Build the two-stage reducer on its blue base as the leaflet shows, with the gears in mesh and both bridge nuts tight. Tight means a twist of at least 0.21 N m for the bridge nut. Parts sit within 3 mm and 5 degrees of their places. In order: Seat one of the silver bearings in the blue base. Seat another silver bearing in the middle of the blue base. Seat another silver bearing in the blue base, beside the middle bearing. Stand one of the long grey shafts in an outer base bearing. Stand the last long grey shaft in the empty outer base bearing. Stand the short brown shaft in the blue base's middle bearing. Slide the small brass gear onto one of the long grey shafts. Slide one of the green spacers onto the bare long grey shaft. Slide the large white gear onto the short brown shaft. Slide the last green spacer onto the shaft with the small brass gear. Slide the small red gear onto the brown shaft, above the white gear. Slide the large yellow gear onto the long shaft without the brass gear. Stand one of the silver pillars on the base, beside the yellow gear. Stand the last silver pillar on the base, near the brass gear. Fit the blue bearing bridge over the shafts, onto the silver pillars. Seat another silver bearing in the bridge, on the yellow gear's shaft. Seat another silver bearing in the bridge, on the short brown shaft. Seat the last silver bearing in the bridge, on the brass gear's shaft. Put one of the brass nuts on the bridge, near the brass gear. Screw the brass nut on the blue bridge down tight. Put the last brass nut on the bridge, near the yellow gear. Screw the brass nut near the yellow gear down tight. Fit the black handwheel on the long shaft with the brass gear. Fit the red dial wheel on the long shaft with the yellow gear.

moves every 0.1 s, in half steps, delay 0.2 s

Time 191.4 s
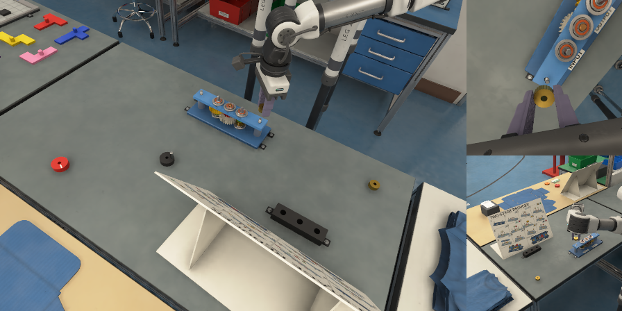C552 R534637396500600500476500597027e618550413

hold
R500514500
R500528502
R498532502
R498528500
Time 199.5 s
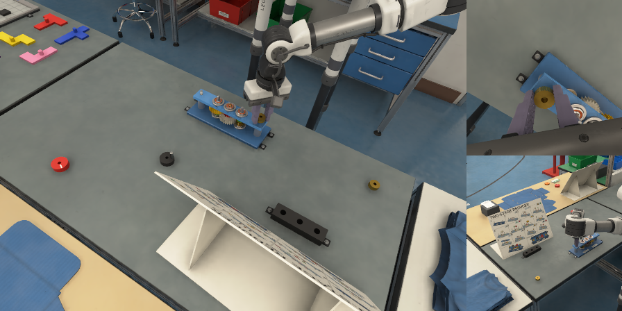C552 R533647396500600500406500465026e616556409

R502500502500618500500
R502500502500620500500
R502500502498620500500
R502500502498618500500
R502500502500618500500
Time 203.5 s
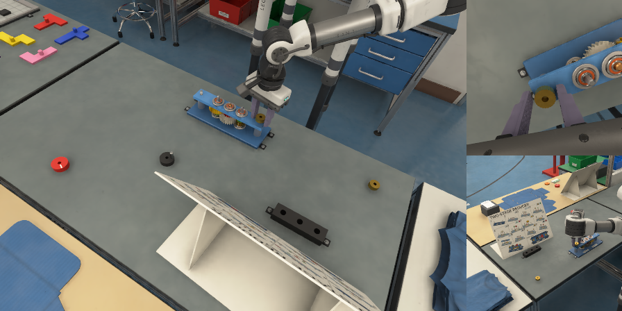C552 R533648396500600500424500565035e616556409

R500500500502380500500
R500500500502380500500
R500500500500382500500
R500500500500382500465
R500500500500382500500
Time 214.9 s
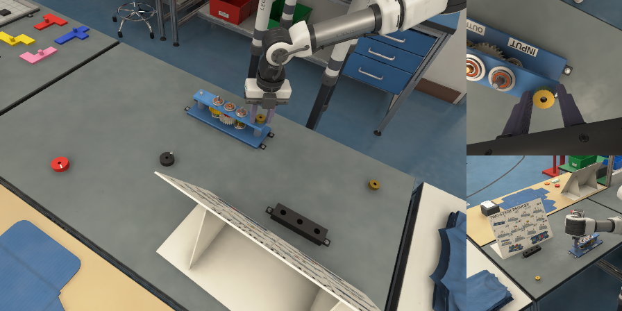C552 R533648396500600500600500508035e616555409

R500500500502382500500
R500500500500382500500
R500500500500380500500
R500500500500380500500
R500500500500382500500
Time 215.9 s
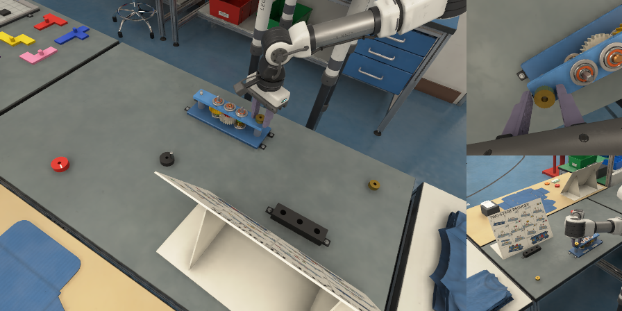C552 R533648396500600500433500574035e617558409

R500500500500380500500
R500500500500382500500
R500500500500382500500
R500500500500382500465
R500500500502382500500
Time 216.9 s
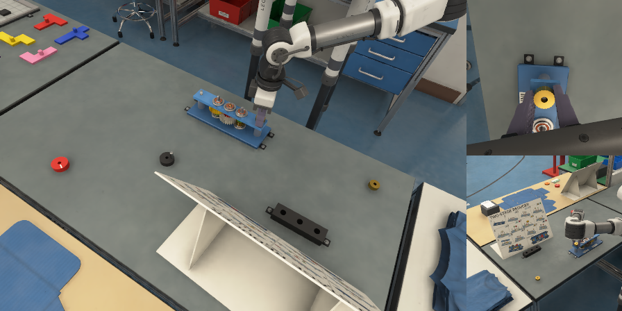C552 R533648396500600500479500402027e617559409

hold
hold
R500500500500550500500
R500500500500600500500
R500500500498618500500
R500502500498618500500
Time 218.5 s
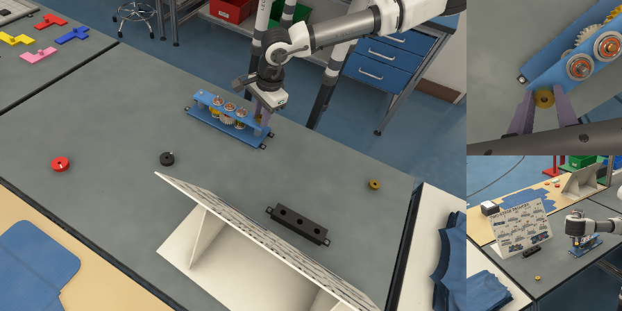C552 R533648396500600500455500589027e616557409

R502502500498620498500
R502502500498618498500
R502502500498618500500
R502502500498618500500
R502500500498620500500
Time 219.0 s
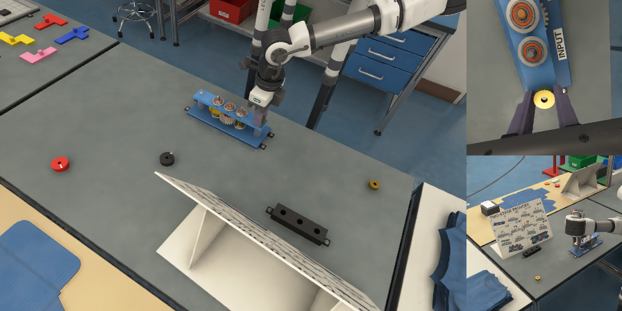C552 R533648396500600500560500580027e616556409

R502500498498620500500
R502500498498618500500
R502500498498618500500
R502500498498620500500
R502500498498620500500
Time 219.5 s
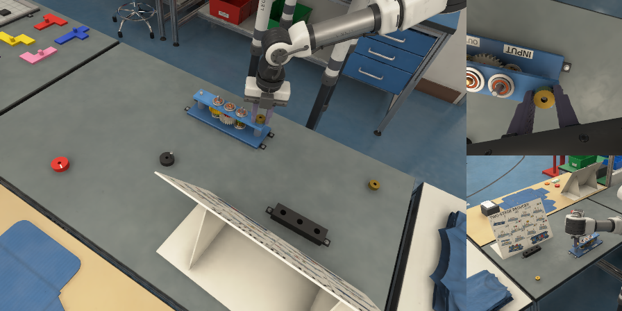C552 R533649396500600500598500481027e616555409

R502502498498618500500
R502502498498610500500
R502500498498570500500
R502500498498524500510
R502500500498504500508
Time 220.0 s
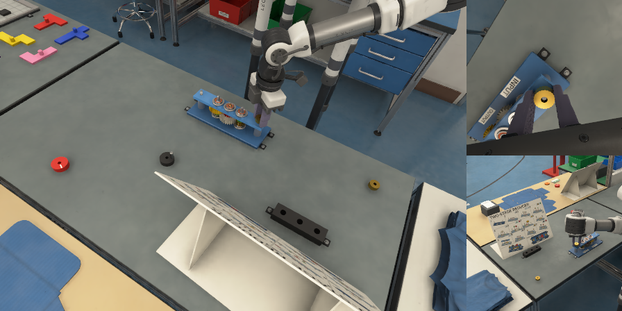C552 R533649396500600500533500405027e615555408

hold
hold
R500500500500492500500
R498500500500454500500e504510499
R498500498500414500500
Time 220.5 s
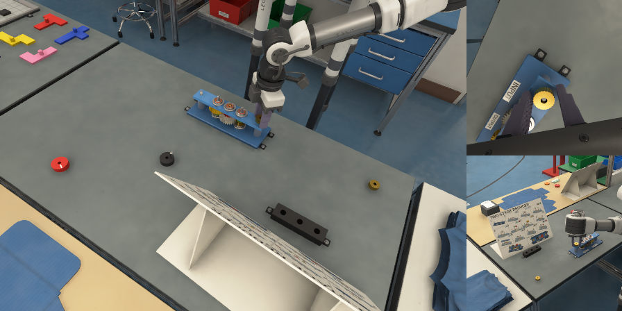C552 R534649396500600500528500404035e616554409

R500502500500396500500
R500500500502392500500
R500500500502392502500
R500500500500394500500
R500500500500394500500
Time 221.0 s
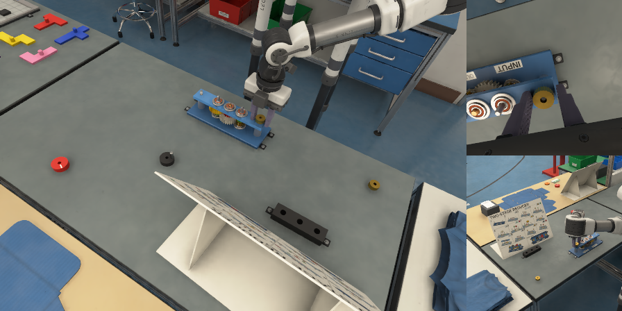C552 R533649396500600500590500457035e616556409

R500500500500392500500
R500500500502392500500
R500500500502392500500
R500500500500392500500
R500500500500394500465e504508501
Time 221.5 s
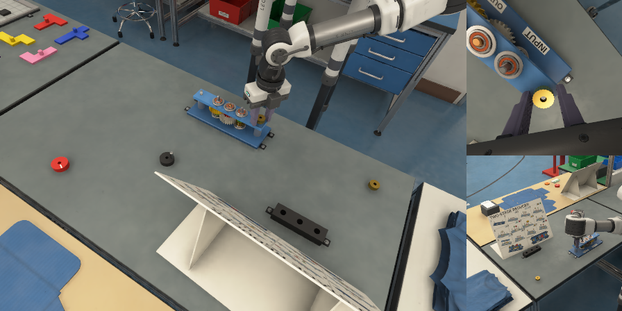C552 R533649396500600500585500553035e616556409

R500500500500394500500
R500500500500400500500
R500500500500436500500
hold
hold
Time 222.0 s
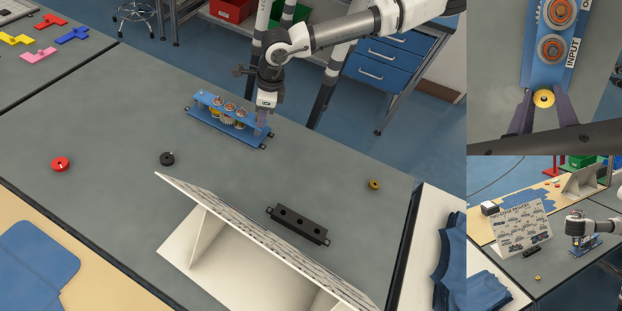C552 R534649396500600500513500599027e616557409

hold
R500500500500546500500
R500500500500590500500
R500500500500606500500
R500500500500606500500
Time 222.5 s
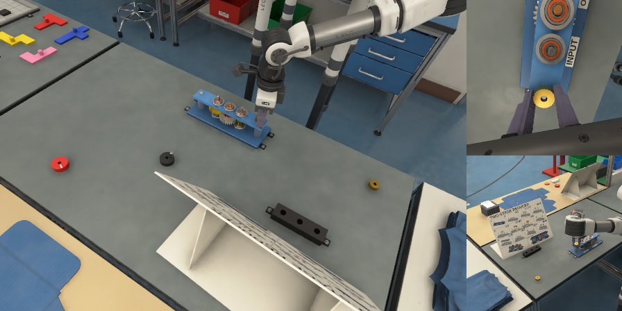C552 R534649396500600500516500599027e616557409

R500500500498608500500
R500500500498608502500
R500500502500608500500
R500500502500604500500
R500500502500578500500
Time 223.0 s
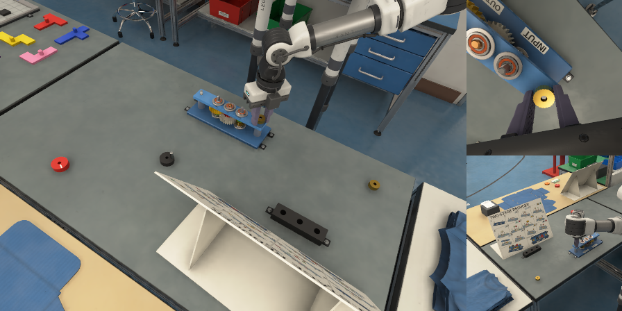C552 R533649396500600500595501531027e616556409

R500500500500476500500
hold
hold
hold
hold
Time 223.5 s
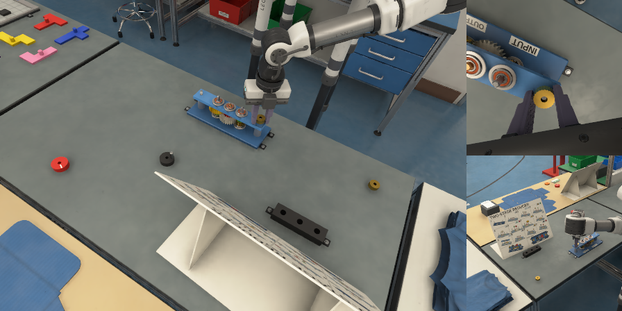C552 R533649396500600500599500513026e615555408

R500500500500528500500
R500500500500560500500
R500500500500572500500
R500500500500568500500
R500500500498560500500
R500500500498548500500
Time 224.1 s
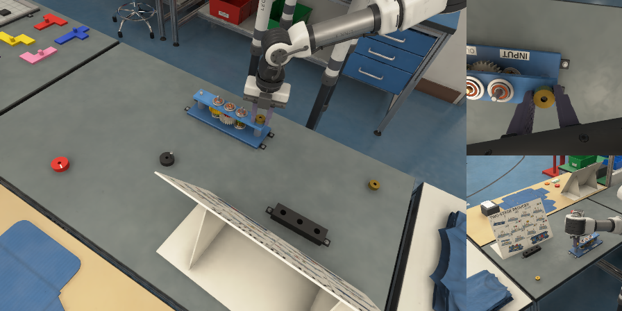C552 R533649396500600500596500473027e615555408

R502500500500528500500
hold
R502500500500504500500
hold
R500500500500502500511
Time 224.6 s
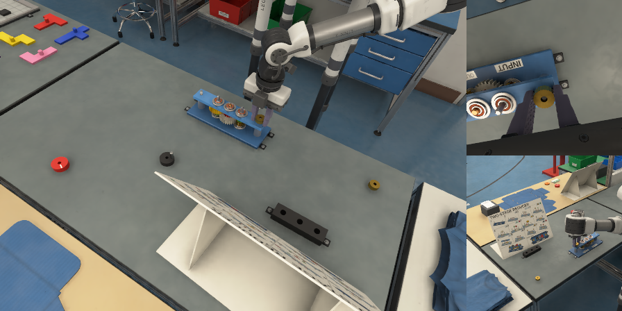C552 R533649396500600500585500447027e615555408

hold
hold
hold
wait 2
R500496500
R500474500
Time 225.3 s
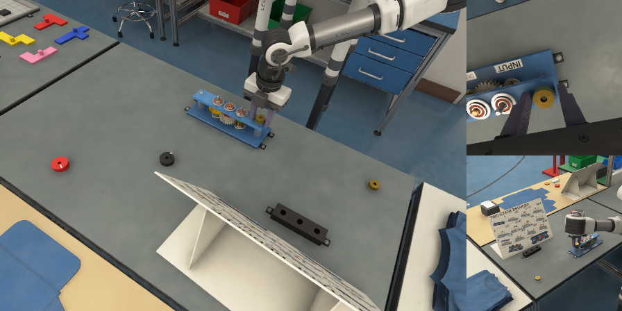C552 R533649396500600500585500447038e615555408

R507454496500498500514
R542456478500488500500
R579470458500476500500
R598484445500466500500
R604496442500460500500
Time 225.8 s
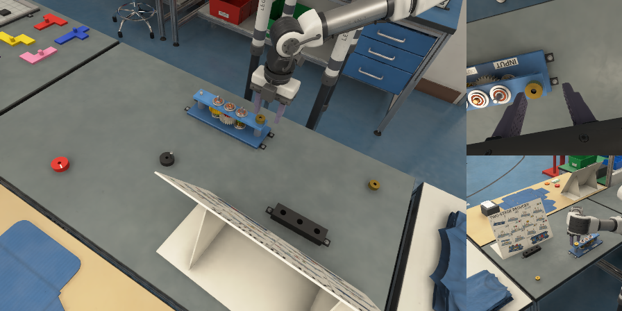C552 R539641393500600500588500452052e619550414

R602506444500454500500
R602512444500452500500
R600514444500450498500
R601518446500448498500
R599522447500448500500
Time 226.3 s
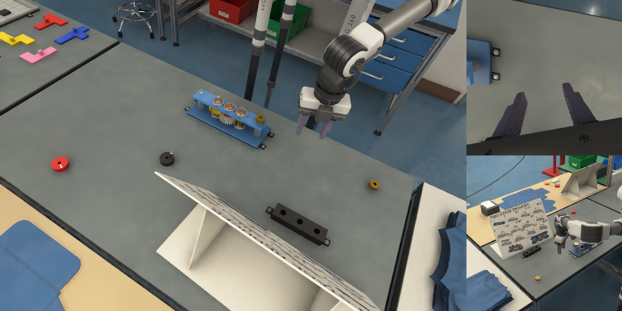C552 R567641378500600500600500491052e632550430

R598526445500450500500
R598526445500452500500
R600526444500454498500
R600528444500460498500
R595532448500466500500
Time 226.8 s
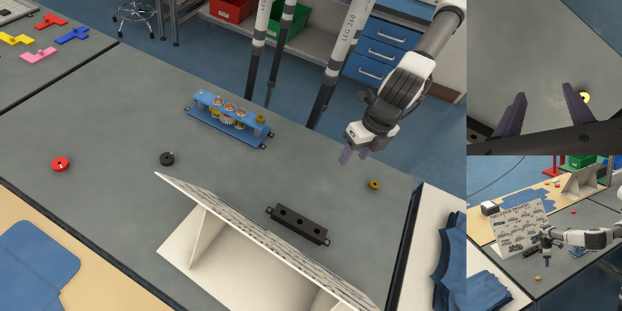C552 R594647363500600500593500538052e636555436

R564538465498478500500
R531540483498488498500
R509526494
hold
hold
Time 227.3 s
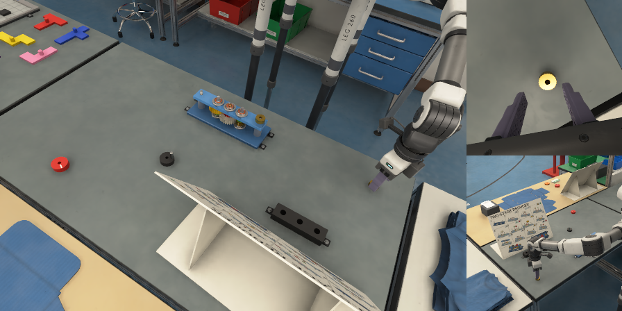C552 R612657354500600500582500558052e637563434

R498500500
hold
hold
hold
R500500498
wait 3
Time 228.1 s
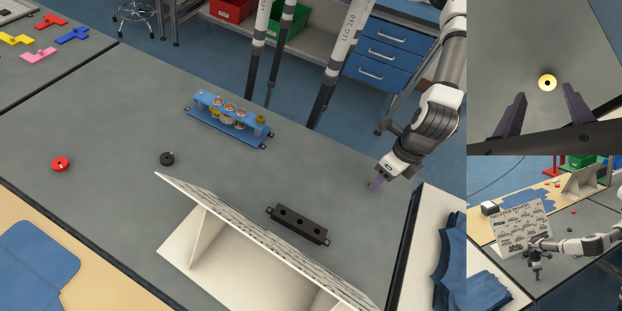C552 R612657354500600500582500558052e637564433

R500512510502500500488
R501524520
R502530516
R501530506
R500520500
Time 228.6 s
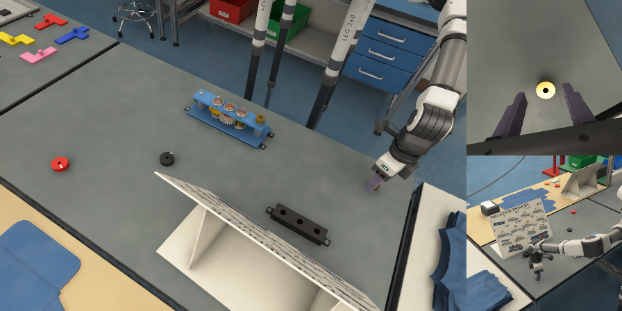C552 R612660356500600500582499558052e638565434

R500508500
R500502500
hold
R500500500500500500460
hold
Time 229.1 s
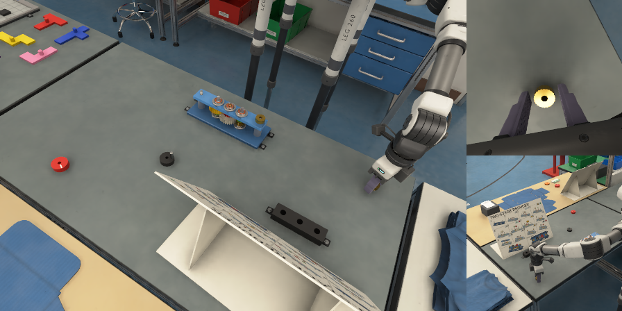C552 R612664356500600500582499558040e638567433

hold
hold
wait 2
R496478501500492500500
R491458506500482500500
R473450518500458500500
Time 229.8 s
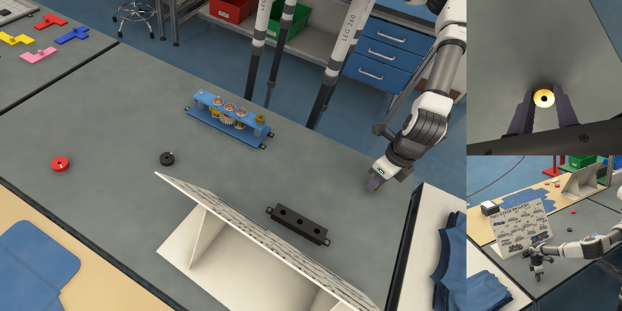C552 R612664357500600500582499558027e638567434

R453452529500434502500
R442458534500420502500
R442466536502414500500
R444472535502410500500
R448474532500408502500e498480509
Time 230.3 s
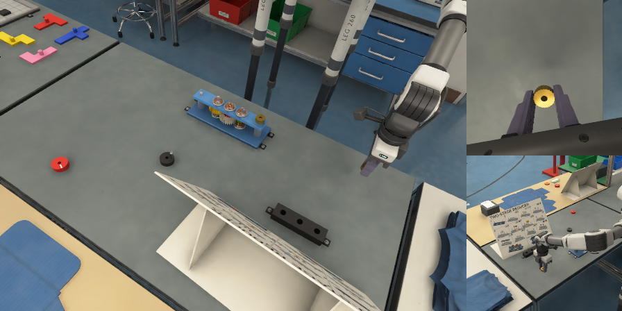C552 R601651363500600500540500592027e637556437

R450474532500406502500e505496513
R452474531500406502500e504502509
R451476530502406500500e503502505
R451478530502404502500e500498502
R452480531502404502500e502506502
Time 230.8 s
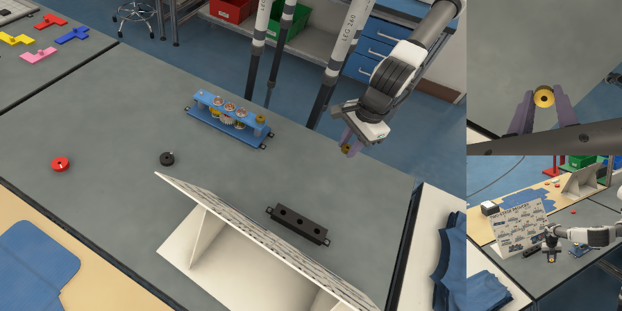C552 R587644372500600500456500590027e636551439

R452480531500404500500e497498497
R450484532500404500500e492490492
R447486530502406500500e497508486
R446488533502406500500e496508484
R446490535500406500500
